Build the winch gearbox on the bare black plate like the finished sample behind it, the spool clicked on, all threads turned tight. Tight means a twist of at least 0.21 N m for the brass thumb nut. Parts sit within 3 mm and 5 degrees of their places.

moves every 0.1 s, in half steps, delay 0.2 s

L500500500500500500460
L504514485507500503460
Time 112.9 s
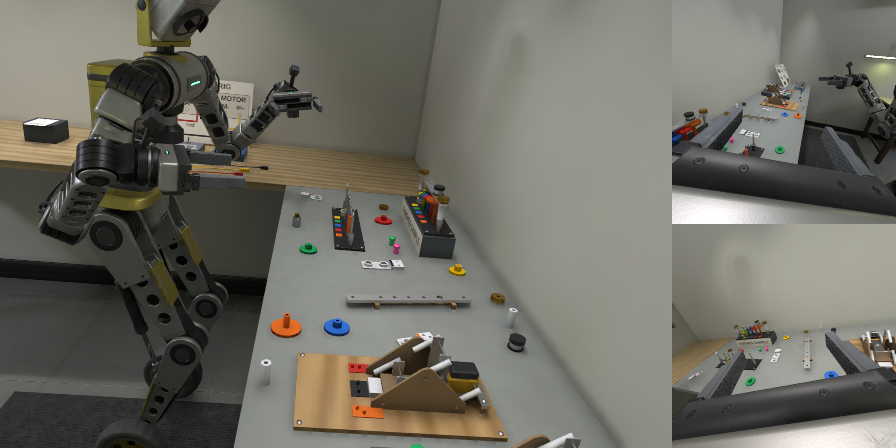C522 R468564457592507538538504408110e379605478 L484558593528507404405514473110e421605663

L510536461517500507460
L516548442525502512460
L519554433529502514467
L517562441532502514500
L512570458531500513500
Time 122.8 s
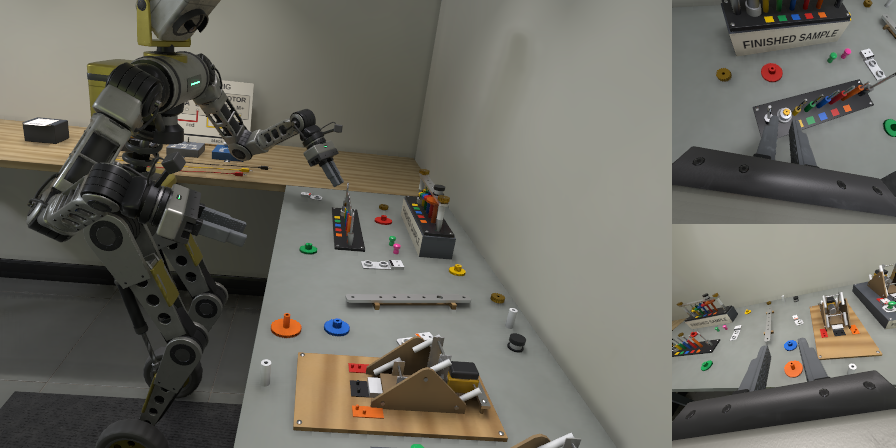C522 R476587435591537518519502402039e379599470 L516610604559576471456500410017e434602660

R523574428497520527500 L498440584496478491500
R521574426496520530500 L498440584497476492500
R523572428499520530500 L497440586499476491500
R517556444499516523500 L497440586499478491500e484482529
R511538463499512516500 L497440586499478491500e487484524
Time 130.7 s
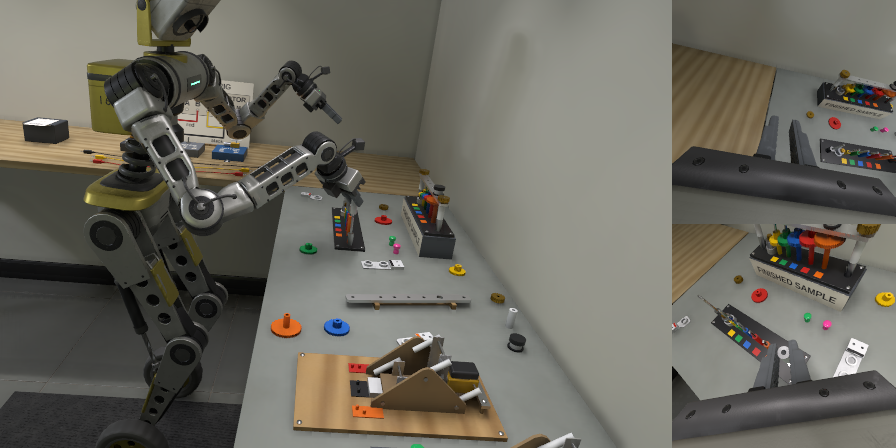C522 R528604546548571552574500433015e446597484 L514573655579562501502500400017e425590679

R500538500
R500536500
R500532500
R500524500
R500512500
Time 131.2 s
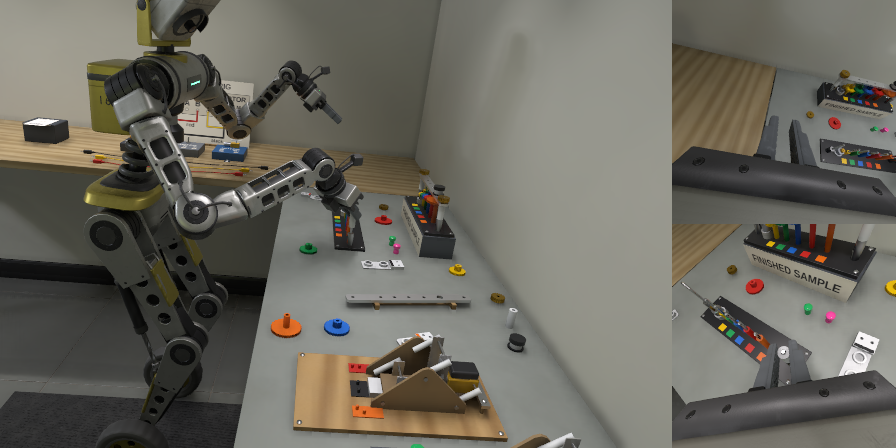C522 R528614546548571552574500433015e442599484 L514573655579562501502500400017e425590679

R500504500
hold
hold
R500500500500500500510
R500500500500500500508
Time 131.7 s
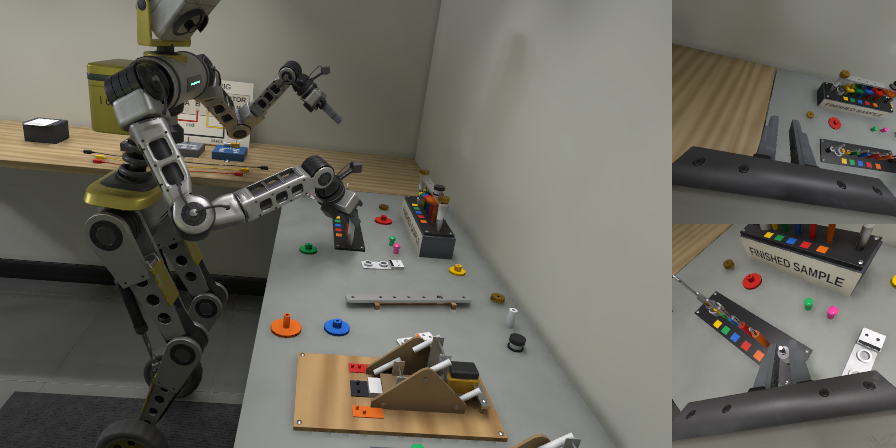C522 R528618546548571552574500433015e441600484 L514573655579562501502500400017e425590679

hold
hold
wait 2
R489484488500500500518
R482466474
R491464463501506502500
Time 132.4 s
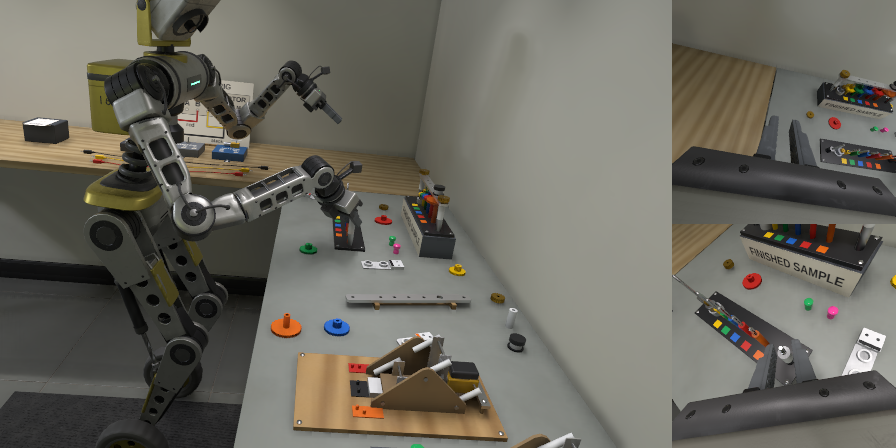C522 R527617545547571552574500433028e441600484 L514573655579562501502500400017e425590679

R507470454500514503500e500492486
R525480446497520502500e507492493
R539490441497524502500
R539496448498522504500
R528498460498518504500
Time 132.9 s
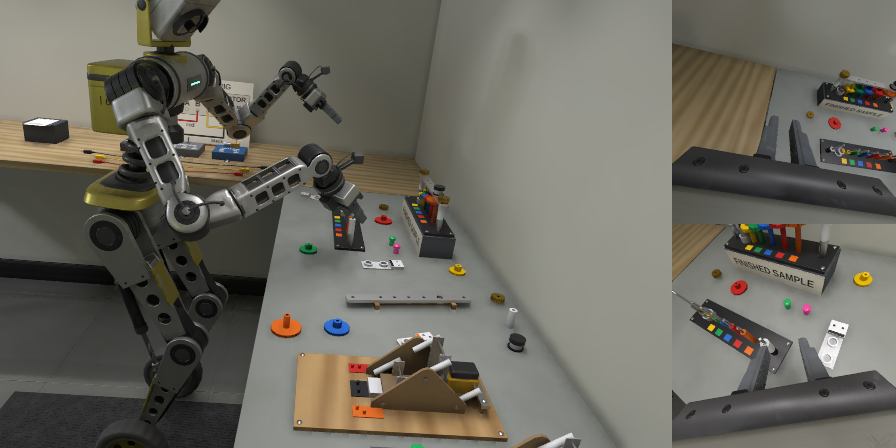C522 R529609533552572545566500424041e440598479 L514573655579562501502500400017e425590679

R515500480498510501500
hold
hold
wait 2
B501500500
B508500502
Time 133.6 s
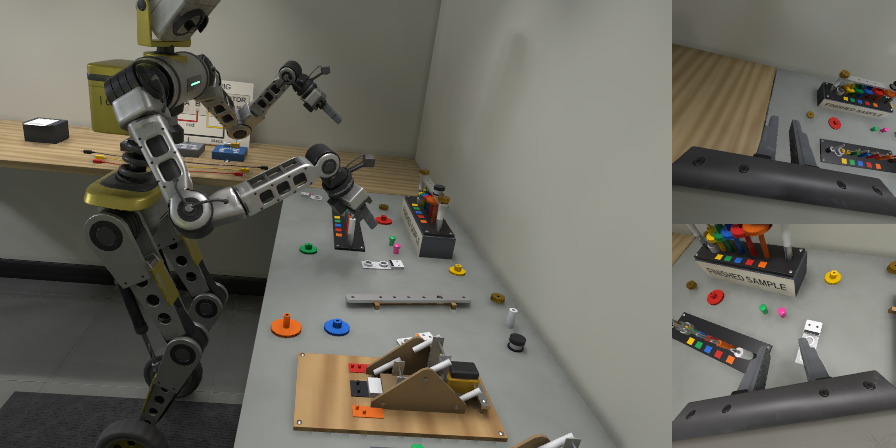C522 R535609526556574538557500418041e443596479 L514573655579562501502500400017e425590679

B522500504
B537500507
B549500509
B555501510
B556501511
